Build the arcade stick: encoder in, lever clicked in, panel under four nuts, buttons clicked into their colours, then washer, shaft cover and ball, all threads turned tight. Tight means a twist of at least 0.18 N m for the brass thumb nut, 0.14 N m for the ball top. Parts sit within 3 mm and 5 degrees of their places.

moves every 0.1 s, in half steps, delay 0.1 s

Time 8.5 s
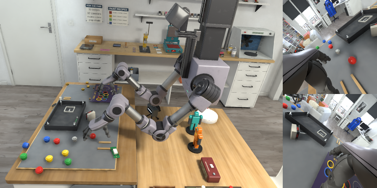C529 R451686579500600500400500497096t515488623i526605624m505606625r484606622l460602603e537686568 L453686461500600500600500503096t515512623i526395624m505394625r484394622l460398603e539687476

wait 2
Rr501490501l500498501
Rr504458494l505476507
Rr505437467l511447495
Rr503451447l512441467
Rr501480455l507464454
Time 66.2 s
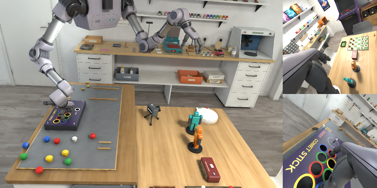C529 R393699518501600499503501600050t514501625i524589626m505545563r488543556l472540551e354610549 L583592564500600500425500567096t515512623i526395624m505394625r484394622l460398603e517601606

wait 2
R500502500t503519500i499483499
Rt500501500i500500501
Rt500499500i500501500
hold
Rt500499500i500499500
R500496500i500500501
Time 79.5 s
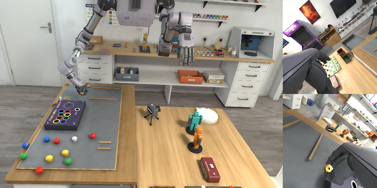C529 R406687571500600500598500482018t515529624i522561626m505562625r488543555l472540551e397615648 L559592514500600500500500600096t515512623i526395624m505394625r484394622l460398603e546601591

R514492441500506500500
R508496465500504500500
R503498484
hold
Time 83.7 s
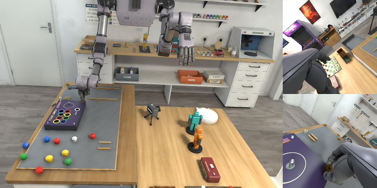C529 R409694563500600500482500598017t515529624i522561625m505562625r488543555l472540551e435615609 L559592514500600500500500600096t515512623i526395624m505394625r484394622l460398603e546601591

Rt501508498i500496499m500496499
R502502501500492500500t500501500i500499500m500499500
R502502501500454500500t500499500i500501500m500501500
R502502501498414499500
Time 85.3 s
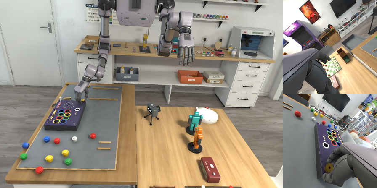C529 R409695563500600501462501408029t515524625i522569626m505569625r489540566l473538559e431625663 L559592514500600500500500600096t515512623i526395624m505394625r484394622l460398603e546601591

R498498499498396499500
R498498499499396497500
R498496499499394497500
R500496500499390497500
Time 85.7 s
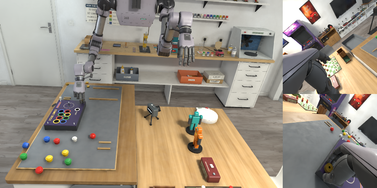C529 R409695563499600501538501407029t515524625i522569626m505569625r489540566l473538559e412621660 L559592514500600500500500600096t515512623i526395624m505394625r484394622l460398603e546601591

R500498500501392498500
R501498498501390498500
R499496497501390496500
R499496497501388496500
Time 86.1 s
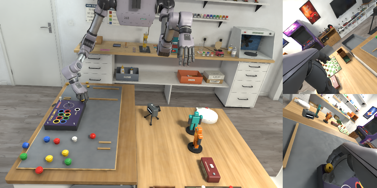C529 R409695564499600500589501454029t515524625i522569626m505569625r489540566l473538559e404619648 L559592514500600500500500600096t515512623i526395624m505394625r484394622l460398603e546601591

R499496497501390498500
R502500501501388498500
R500500500502390501500
R500498500502392501500
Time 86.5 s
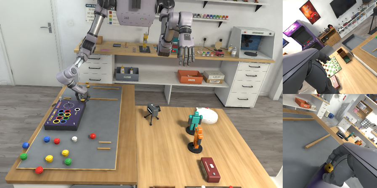C529 R409695563500600499591500542029t515524625i522569626m505569625r489540566l473538559e413616619 L559592514500600500500500600096t515512623i526395624m505394625r484394622l460398603e546601591

R503496499502424501500
R503496499504470501500
hold
hold
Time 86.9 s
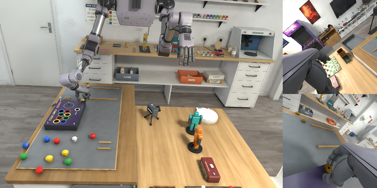C529 R409694563500600500571500570029t515525625i522569626m505569625r489540566l473538559e419614611 L559592514500600500500500600096t515512623i526395624m505394625r484394622l460398603e546601591

R499500502500502500500t500502500i500497500m500499500
R497500501t500505500i499494500m500495500
Rt500506500m500495500
Rt500502500i500498500m500498500
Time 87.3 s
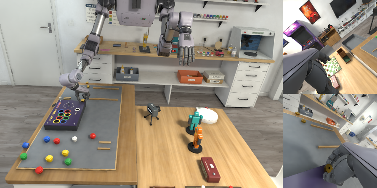C529 R409694563500600500572500570023t515528625i522565626m505566626r489540566l473538559e419614611 L559592514500600500500500600096t515512623i526395624m505394625r484394622l460398603e546601591

R500500500500502500500t501509497i499494498m500496498r500500499
Rt501517495i499490497m500493497r500500497l500500497
Rt502518494i499489496m500492496
R500498500500508500500t502519494i499488497m500492497r500500497
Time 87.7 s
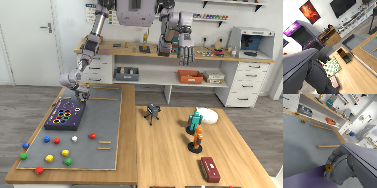C529 R409694563500600500572500569018t515531624i522563625m505564625r489540563l473538557e419614611 L559592514500600500500500600096t515512623i526395624m505394625r484394622l460398603e546601591

R500498500500544500500t502517495i499489497r500500497l500500498
R500500500500584500500l500500498
R500500500500600500500t502516495i499490497m500494498r500500497l500500498
R500498500498602499500t503515495l500501498
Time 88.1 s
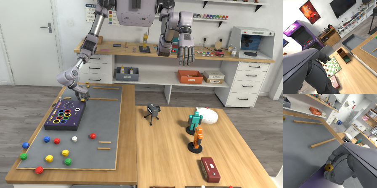C529 R409694563500600501597500525017t514531624i522563626m505564625r489540560l473538554e410617623 L559592514500600500500500600096t515512623i526395624m505394625r484394622l460398603e546601591

R500498500498606499500i499491497r500501497l500501498
R500500500498606499500l500501498
R500500500498604499500t502513496m500494498r500501498l500501498
R500500500498606499500r500501499
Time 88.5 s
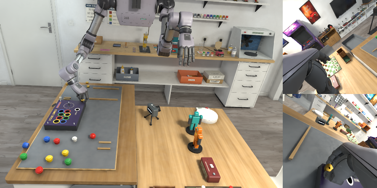C529 R409694564500600501586501449017t515531624i522563626m505564625r488541557l473539552e404619646 L559592514500600500500500600096t515512623i526395624m505394625r484394622l460398603e546601591

R500500500497604501500r500501499l500501499
R500500500499604502500r500501499
R498500499499604502500
R498498499497602501500
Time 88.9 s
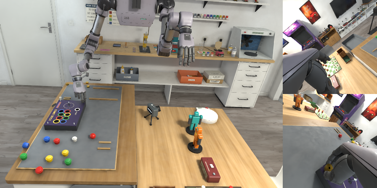C529 R409694563501600501526501403018t515531624i522563626m505563625r488543556l472540551e414622662 L559591514500600500500500600096t515512623i526395624m505394625r484394622l460398603e546601591

R500498500499602504500
R500500500499604504500
R500500500501606503500
R498500499501606503500
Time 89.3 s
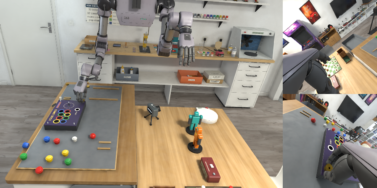C529 R409694563502600500451501413018t515531624i522564626m505564625r488543556l472540551e433625662 L559591514500600500500500600096t515512623i526395624m505394625r484394622l460398603e546601591

R498500499501606504500
R498498499501606503500t501515496i499490497
R498498499501604503500
R498498499501602503500
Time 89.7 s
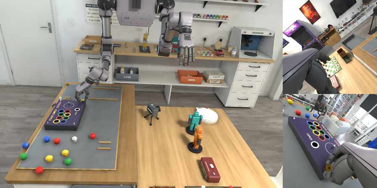C529 R409694563501600500407501464018t515530624i522563626m505563625r488543556l472540551e442626653 L559591514500600500500500600096t515512623i526395624m505394625r484394622l460398603e546601591

R500498500500604500500t501515495m500495498
R499498502500604500500t501513496i499492497m500496498
R497500501502602501500t502511497i499492498m500497499
R497498501502596501500t501509497i499493498m500498499
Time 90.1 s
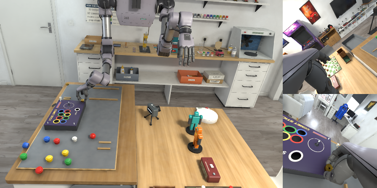C529 R409694563500600499412500548018t515530624i522563625m505563625r488543556l472540551e444623628 L559591514500600500500500600096t515512623i526395624m505394625r484394622l460398603e546601591

R499496502502560501500t502512497i499492498m500496499
Rt502511497i499493498m500497499
R499498502501504498500t502510497
hold
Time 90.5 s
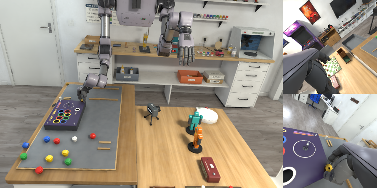C529 R409694563500600500428500570018t515530624i522563626m505563625r488543556l472540551e442621621 L559591514500600500500500600096t515512623i526395624m505394625r484394622l460398603e546601591

R500498500t501511497
Rt501509498i500495499
R500498500500498500500t500503500i500498500m500499500
R500498500500490500500t500499500i500501500m500501500
R500500500500456500500
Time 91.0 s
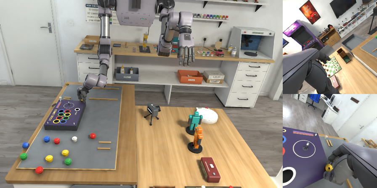C529 R409694563500600500428500570019t515529624i522564626m505564625r488543556l472540551e442621621 L559591514500600500500500600096t515512623i526395624m505394625r484394622l460398603e546601591

R502500501500418500500t500499500m500501500
R503502503500398500500t500499500i500501500m500501500
R501502503500396500500t500497500i500503500m500503500
R499500502498396499500t500495500i500505500m500504500
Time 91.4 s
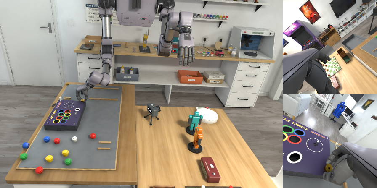C529 R409694563501600501401500516023t515527625i522565626m505566625r488543556l472540551e445625639 L559592514500600500500500600096t515512623i526395624m505394625r484394622l460398603e546601591

R500500500498396499500t500497500
R499500502497396501500r500499504l500499503
R500498500498396499500r500499505l501498505
R499498502498394499500r500499505l501498506
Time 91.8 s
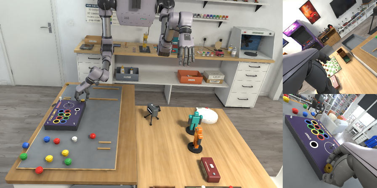C529 R409694563500600501418501442030t515524625i522570626m505569625r488542558l472539553e439626657 L559592514500600500500500600096t515512623i526395624m505394625r484394622l460398603e546601591

R498498499496394499500r500499505l500499505
R497500501498396499500r500499505
R497498501498394499500r500499504l500500502
R500498500499394497500
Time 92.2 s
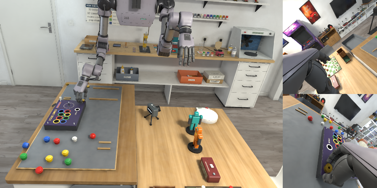C529 R409694564499600501473501404031t515524625i522570626m505569625r489541564l473538558e429625664 L559592514500600500500500600096t515512623i526395624m505394625r484394622l460398603e546601591

R500498500499396497500
R499498497499396497500
R499496497499396497500
R499496497501396496500
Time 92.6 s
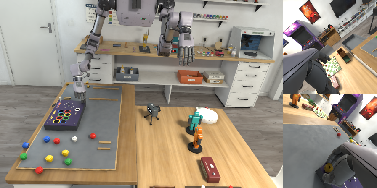C529 R409694564498600500557501418031t515524625i522570626m505569625r489540566l473538559e406620655 L559592514500600500500500600096t515512623i526395624m505394625r484394622l460398603e546601591

R501498498501396496500
R499496497501396498500
R498498499501394498500
R501498498503396499500
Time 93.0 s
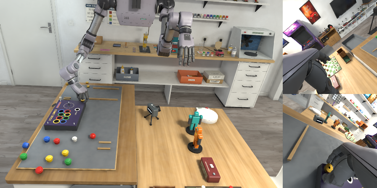C529 R408694563499600499598501481031t515524625i522570626m505569625r489540566l473538559e406618634 L559592514500600500500500600096t515512623i526395624m505394625r484394622l460398603e546601591

R501498496503394499500
R503498499503396499500
R503498499502402501500
R503498499502438501500
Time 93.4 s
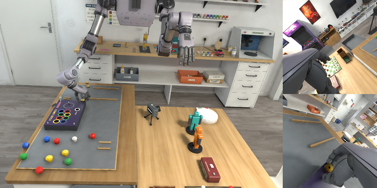C529 R409694563500600499583500556031t515524625i522570626m505569625r489540566l473538559e417615613 L559591514500600500500500600096t515512623i526395624m505394625r484394622l460398603e546601591

hold
R497498501502496501500
hold
hold
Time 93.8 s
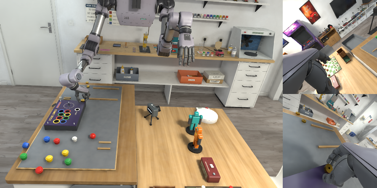C529 R409694563500600500571500570031t515524625i522570626m505569625r489540566l473538559e419614611 L559592514500600500500500600096t515512623i526395624m505394625r484394622l460398603e546601591

Rt500502500i500496500m500498500
R500502500500502500500t500506500i499493499m500495500
Rm500495500
R499500502500502500500t500505500i500498500m500496500
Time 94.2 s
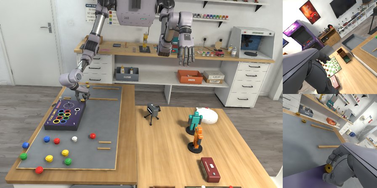C529 R409694563500600500572500570023t515527625i522565626m505566625r489540566l473538559e419614611 L559592514500600500500500600096t515512623i526395624m505394625r484394622l460398603e546601591

R500500500t501510497i500494498m500496498r500500499l500500499
Rt502520493i499488496m500492496r500500497l500500497
R500500500500502500500t502520493m500492496
R500500500500510500500i499488497m500491497r500500497l500500498
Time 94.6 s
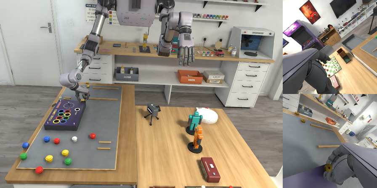C529 R409694563500600500572500569017t515531624i522564625m505563624r489540564l473538557e419614611 L559592514500600500500500600096t515512623i526395624m505394625r484394622l460398603e546601591

R500500500500544500500t503520493i499487497r500500497l500500498
R500500500500582500500t503521493l500500498
R499500502500600500500t503520493i499487496r500500497l500500498
R500500500500602500500
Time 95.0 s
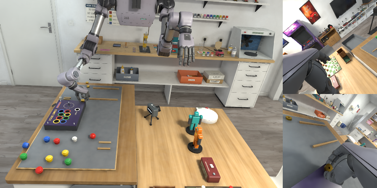C529 R409694563500600501594500533017t514531624i522564626m505563625r489540560l473538555e410617623 L559592514500600500500500600096t515512623i526395624m505394625r484394622l460398603e546601591

R500500500498604499500t503518494i499489496m500493497r500501497l500501498
R500500500498604499500t503515496i499490497m500495498l500501498
R500500500498606499500t503512496i499491497m500496498r500501498l500501498
R500500500497606501500i499492497r500501499
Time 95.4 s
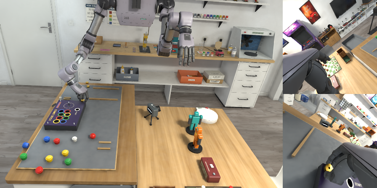C529 R409694563500600501591501459017t514531624i522564626m505563625r488541557l473539552e404619646 L559592514500600500500500600096t515512623i526395624m505394625r484394622l460398603e546601591

R499500502497606501500t502511497i499492498m500497499r500501499l500501499
R500500500497604501500t502514496i499490497m500495498r500501499l500501499
R500500500497604501500t503521493i499486496m500491497r500501500
R500500500499604502500l500501500
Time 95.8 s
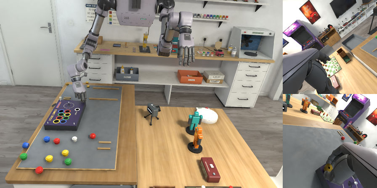C529 R409694563501600501544501410018t515531624i522564626m505563625r488542556l472539551e410621659 L559592514500600500500500600096t515512623i526395624m505394625r484394622l460398603e546601591

R500500500499604502500t503520494i499487496m500492497
R500500500499604504500t503518494m500493497
R500500500501604504500t502516495i499489497m500495498
R501500498501604503500t502513496i499491497m500496498
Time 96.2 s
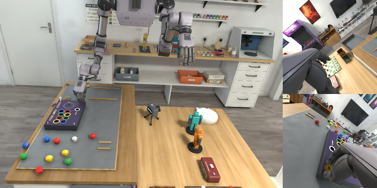C529 R409694563501600500469501405017t515531624i522564626m505562625r488543556l472540551e429625664 L559591514500600500500500600096t515512623i526395624m505394625r484394622l460398603e546601591

R501500498501602503500t502511497m500497499
R501500498501604503500t502510497i499492498
R500500500501606503500i499492498
R500500500501606503500t502512497
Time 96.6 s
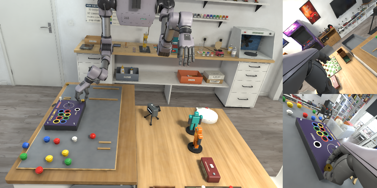C529 R409694563501600500407501463018t515530624i522564626m505562625r488543556l472540551e443626649 L559592514500600500500500600096t515512623i526395624m505394625r484394622l460398603e546601591

R501500498503604503500t502513496i499491497
R501498498504604501500
R500498500503604499500
R500498500502596501500t503515496i499490497m500495498
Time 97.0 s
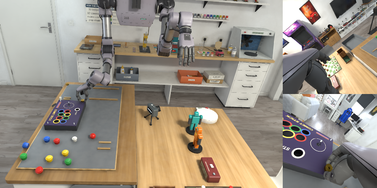C529 R409694563500600499408501540018t515530624i522564625m505563625r488543556l472540551e444623629 L559592514500600500500500600096t515512623i526395624m505394625r484394622l460398603e546601591

R500498500502560501500t503516495i499489497
R500498500503522499500t503517495
Rt503516495
Rt503513496i499491497m500497498r500500499
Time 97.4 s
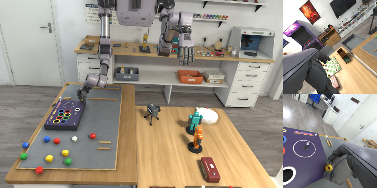C529 R409694563500600499428500570017t515530624i522563626m505562625r488543556l472540551e442621621 L559592514500600500500500600096t515512623i526395624m505394625r484394622l460398603e546601591

Rt502509498i499493498m500498499
Rt500503499i500498499m500499500r500500501
R500498500500492500500t499500500i500501500m500500501r500500501
R500500500500456500500m500501500
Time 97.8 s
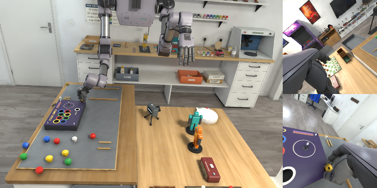C529 R409694563500600500428500569019t515529624i522564626m505563625r488543556l472540551e443621622 L559591514500600500500500600096t515512623i526395624m505394625r484394622l460398603e546601591

R500500500500418500500t500499500
R502500501500400500500i500501500m500501499
R502500501498396499500t500497500i500503500m500503500
R501502503498396499500t500496500i500505500m500505500r500499503l500499502
